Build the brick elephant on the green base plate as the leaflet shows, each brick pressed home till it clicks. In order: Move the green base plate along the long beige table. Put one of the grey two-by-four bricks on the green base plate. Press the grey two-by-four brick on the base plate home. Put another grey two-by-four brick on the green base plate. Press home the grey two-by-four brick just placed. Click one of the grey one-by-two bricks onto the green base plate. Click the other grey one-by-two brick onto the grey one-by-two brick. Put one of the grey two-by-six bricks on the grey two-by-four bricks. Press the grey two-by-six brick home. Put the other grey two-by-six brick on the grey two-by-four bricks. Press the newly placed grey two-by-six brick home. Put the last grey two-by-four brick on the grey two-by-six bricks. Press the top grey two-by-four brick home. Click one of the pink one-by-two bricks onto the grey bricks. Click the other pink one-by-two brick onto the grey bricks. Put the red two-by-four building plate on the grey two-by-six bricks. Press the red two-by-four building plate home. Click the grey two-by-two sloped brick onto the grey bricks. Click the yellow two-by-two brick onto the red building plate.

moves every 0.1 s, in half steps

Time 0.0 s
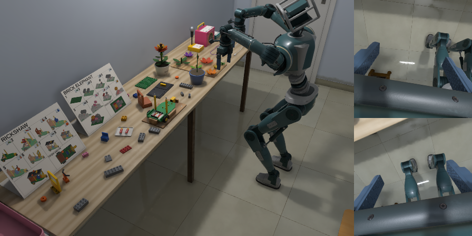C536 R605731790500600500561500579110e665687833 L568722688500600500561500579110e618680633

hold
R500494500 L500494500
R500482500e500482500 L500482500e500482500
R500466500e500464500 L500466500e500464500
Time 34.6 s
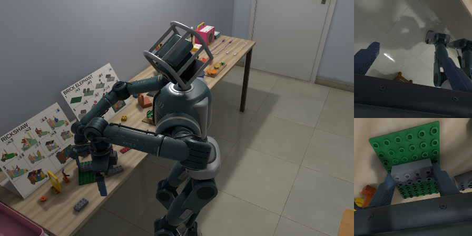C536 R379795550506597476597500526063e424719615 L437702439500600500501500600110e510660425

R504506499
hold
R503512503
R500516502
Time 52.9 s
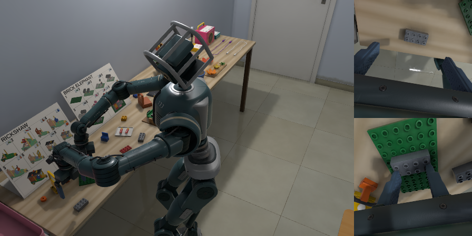C536 R380792547506597476597500526044e424717614 L382768491500600500556500583107e437694442

R502498500 L500538500
R502476500 L502560500
R504452509500504500500 L500574500
R523448539502514500500 L500578498e485530517
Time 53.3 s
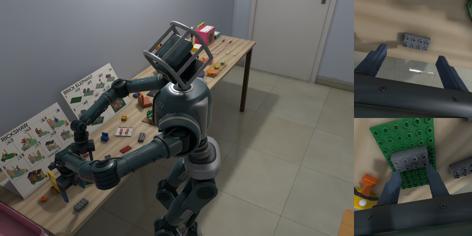C536 R381787548506597476597500525044e423715617 L382779491500600500555500583086e436700443

R545460574506526501500 L502572500
R561470594506532501500 L500556500500500500500
R564474597506534500510 L500540500
R564478597506534500500 L500522500
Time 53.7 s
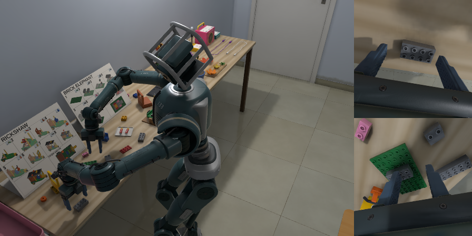C536 R392779565500598479600501504044e429708639 L382791491500600500555500583086e434705446

R564478597506534500500
R563478599507534498500
R563478599507534498500e569474586
R563480599507532498500e575476579
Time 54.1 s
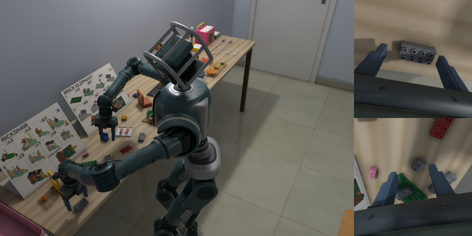C536 R405774585496598483598501480054e442702658 L383792491500600500555500583086e434705446

R566480597507532498500e582480575
R566478597505530497500
R565476599505526497500
R565476599505524497500
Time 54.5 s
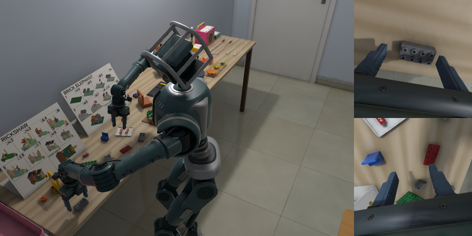C536 R419769605493599487592501460054e461699673 L383792491500600500555500583086e434705446

R566476597505522497500
R566476597505518497500
R568476598503516497500
R568474598503514497500
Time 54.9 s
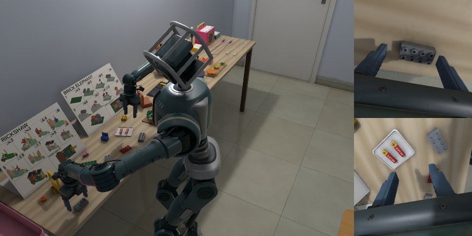C536 R432764624493599490585501447054e488700682 L383792491500600500555500583086e434705446

R566474597503512497500
R566474597503512497500e637516490
R568474598503512497500e630520478
R568474596503512497500e620522469
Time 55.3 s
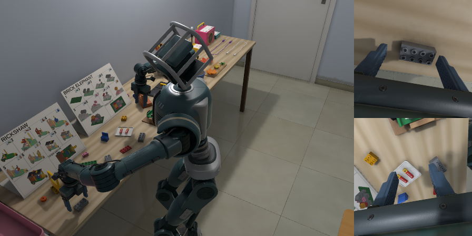C536 R446758644493599492580501440054e517703680 L383792491500600500555500583086e434705446

R568474596503512497500e609520462
R568474596502512499500e594516456
R568474596502512499500e584512455
R568478598503514497500e568508460
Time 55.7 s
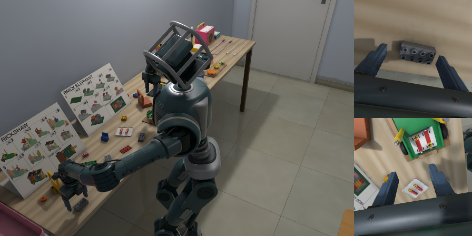C536 R460753663493600494574501433054e538707672 L383792491500600500555500583086e434705446

R568484598503514497500e555504463
R570490598503516497500e548502465
R570494598503518497500e534500472
R570502597503520497500e527502476
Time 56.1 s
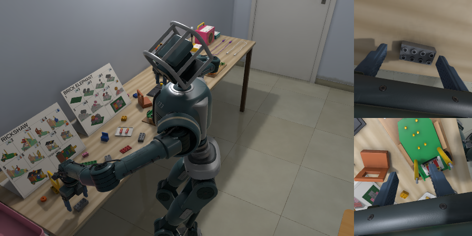C536 R475750683495600496566501425054e548707664 L383792491500600500555500583086e434705446

R568508596503520497500e519500482
R568514596503522497500
R568518596503522497500
R568522596503522495500e505496497
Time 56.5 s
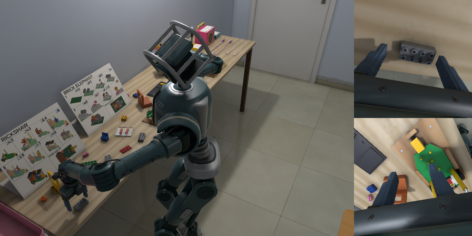C536 R489753703496600498554500416054e552707661 L383792491500600500555500583086e434705446

R567526594503524495500e495504505
R562540588503522497500
R557556583503520497500
R545580567503516497500
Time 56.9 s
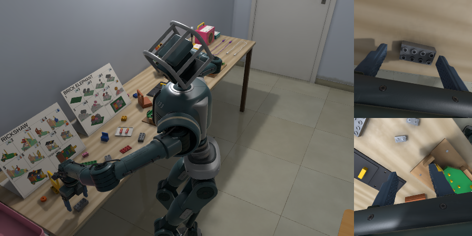C536 R503761721499600499540500408054e550708663 L383792491500600500555500583086e434705446

R531596549503512497500e481530512
R517606529502506499500e482540508
R506606516e482540506
R500586506502502500500e487530501
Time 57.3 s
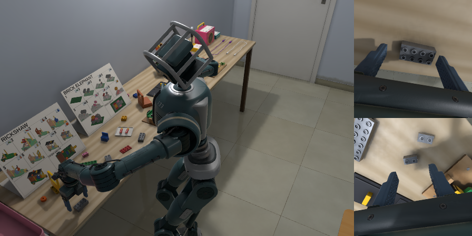C536 R507782728500600500535500406054e545714665 L383792491500600500555500583086e434705446

R500560502e492520500
R500530500e496512499
hold
hold
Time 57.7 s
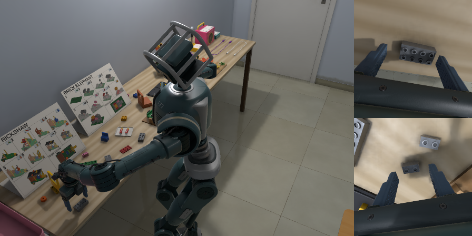C536 R507790728500600501534501406054e544718665 L383792491500600500555500583086e434705446

hold
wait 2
L502498500
L504496501
hold
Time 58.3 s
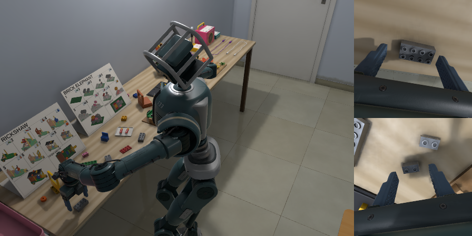C536 R507790728500600501534501406054e544718665 L383792491500600500556500583086e434705446

hold
hold
L507510504
L512518509
L511526507
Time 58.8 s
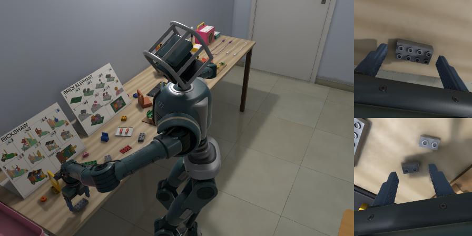C536 R507790728500600501534501406054e544718665 L385794492500600500555500583086e434705446

L503524503500500500460
L500516500498500500460
L500506500500500500460
L500502500500500500500
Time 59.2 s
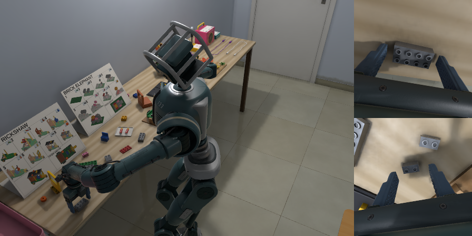C536 R507790728500600501534501406054e544718665 L385797492500600500555500583086e434707447

hold
L500500500500500500460
L500500500500500500460
L500500500500500500460
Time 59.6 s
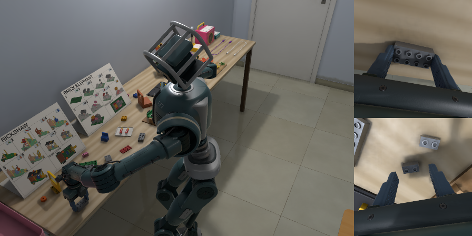C536 R507790728500600501534501406054e544718665 L385797492500600500555500583063e434707447

L500500500500500500490
L500500500500500500490
L500496500500500500490
L500478500
L499456504
L499440518500508500500
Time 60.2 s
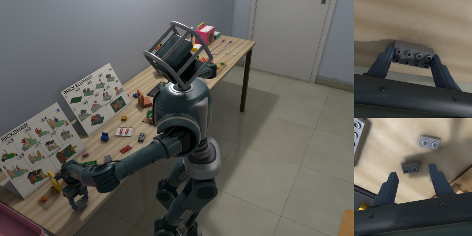C536 R507790728500600501534501406054e544718665 L385793492500600500555500583063e434705446

L498434539500520500500
L497452567500534500500e477474531
L497474590500544498500
L497490600499548498500
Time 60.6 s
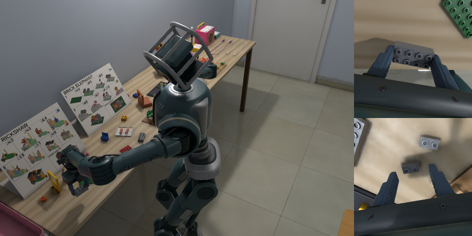C536 R507790728500600501534501406054e544718665 L385783505500600500572500569063e430701452

L497496600500548500500
L498506597500548500500
L499514591500546500500e473508574
L498524580500540500500
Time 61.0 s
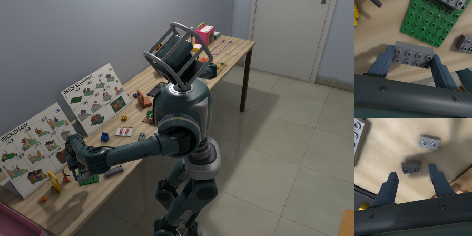C536 R507790728500600501534501406054e544718665 L384784525501600499591500541063e423703467

L498536565502532500500
L498542539502520500500
L498538516
R500500500 L499522504
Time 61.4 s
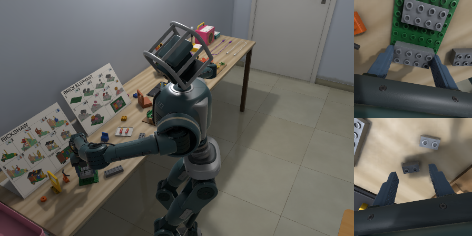C536 R507790728500600501534501406054e544718665 L384791534500600500597500526063e422708476

L500508500500500500500
hold
hold
L505504497
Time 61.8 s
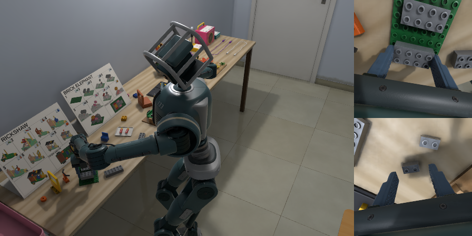C536 R507790728500600501534501406054e544718665 L384792534500600500597500526063e422709476

L507506496500502500500
L507508498
L502506499
L500508500
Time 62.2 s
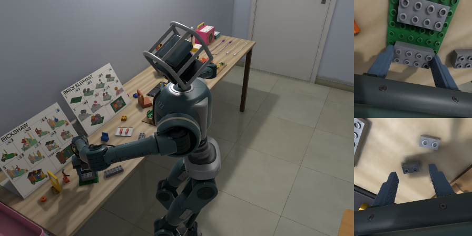C536 R507790728500600501534501406054e544718665 L385794534500600500597500525063e422709475

L498510500
L498508501
hold
L500506498500500498500
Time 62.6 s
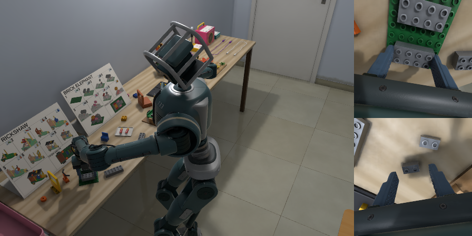C536 R507790728500600501534501406054e544718665 L385794534500600500597500525063e422710476

L501506494
L505506497
L504508499
L504512501
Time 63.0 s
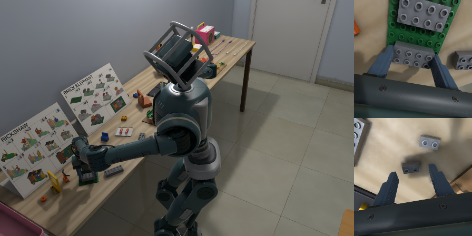C536 R507790728500600501534501406054e544718665 L385794534500600500597500525063e422710475

L502516500
L502518499
hold
L502514499
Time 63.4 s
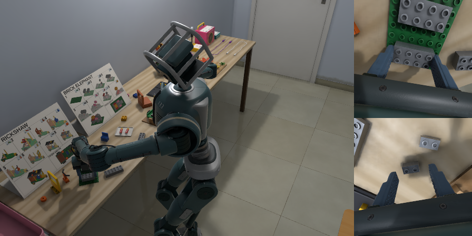C536 R507790728500600501534501406054e544718665 L385795534500600500597500525063e422710475

L502508499
hold
hold
L500500500500500500500
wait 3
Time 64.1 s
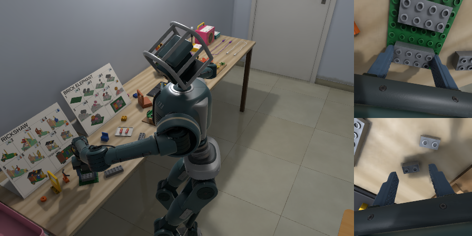C536 R507790728500600501534501406054e544718665 L385795534500600500597500525063e422710475

L500500500500500500510
L500500500500500500507
hold
hold
L500496500
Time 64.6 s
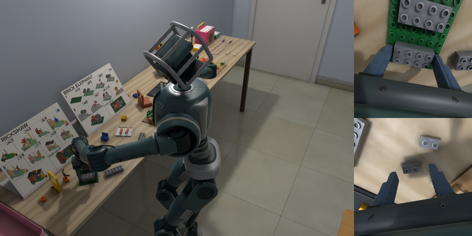C536 R507790728500600501534501406054e544718665 L385795534500600500597500525070e422710475

L500486500500500498500
L502476500
L502472500
L500474500
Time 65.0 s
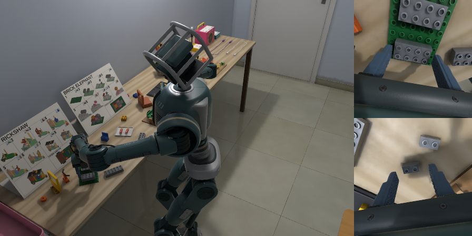C536 R507790728500600501534501406054e544718665 L385791534501600501597499525070e422708474

hold
L500496502
L500500502500500500474
L500500502
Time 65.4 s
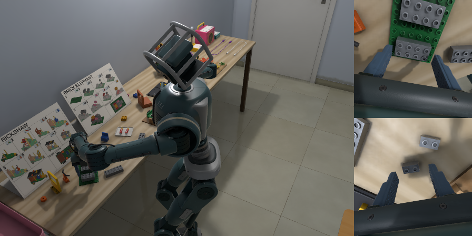C536 R507790728500600501534501406054e544718665 L385789534501600501597499525069e422707474

hold
hold
hold
hold
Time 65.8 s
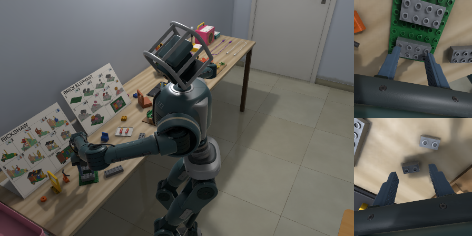C536 R507790728500600501534501406054e544718665 L385789534501600501597499525044e422707474

hold
L500506500
L500512500
L500512500
hold
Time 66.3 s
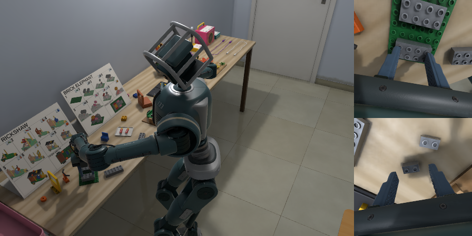C536 R507790728500600501534501406054e544718665 L385790534501600501597499525044e422708474

hold
hold
L500502500
L500508500
L500512500
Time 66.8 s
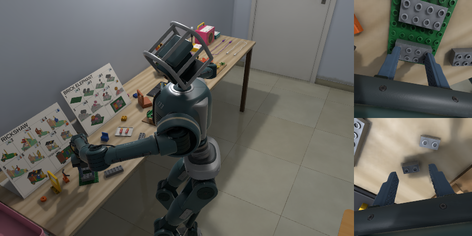C536 R507790728500600501534501406054e544718665 L385791534501600501597499525044e422709475

L500514500
L500520500
L500526500
L500532498
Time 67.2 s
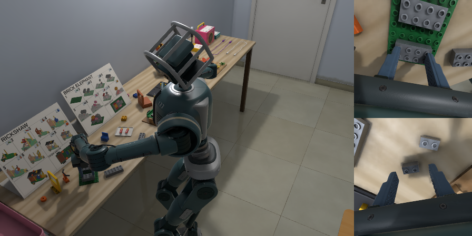C536 R507790728500600501534501406054e544718665 L385792534501600500597499525044e422709475

L500536498
L500538498
L500542498
L500544498
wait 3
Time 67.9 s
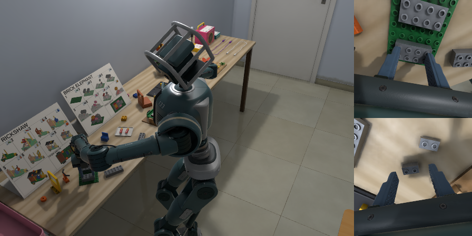C536 R508791728499600501534501406054e544718665 L385792534501600501597499525044e422710475

R491516504500502498500
R488530507499504498500
R490536508
R493530504499502498460 L500542498
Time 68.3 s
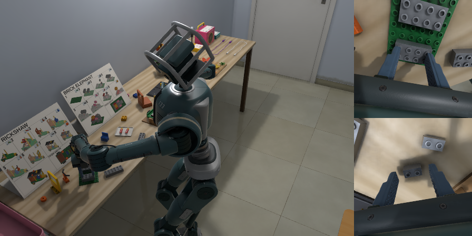C536 R507796729500600500533500406054e541719667 L385792534501600501597499525044e422710475

R496518501500500498460 L500524498
R494502500500500500460 L500506498
R496474499500500500460 L500502498
R498446500e514482495 L500500500
